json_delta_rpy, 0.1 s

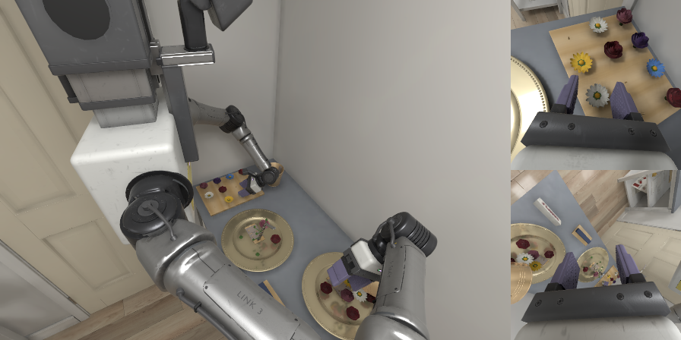R 413 -332 409, -58 2 -82, -81 11 58, 60. L 290 333 77, -78 22 -59, 28 96 -1, 53. Base. Camera 151 -542 975, 17 73 -66, 97 -23 0

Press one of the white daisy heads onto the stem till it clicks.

{"left": {"position": {"x": -0.7, "y": 3.4, "z": -1.3}, "rotation": {"roll": 0.2, "pitch": 0.2, "yaw": -0.9}}}
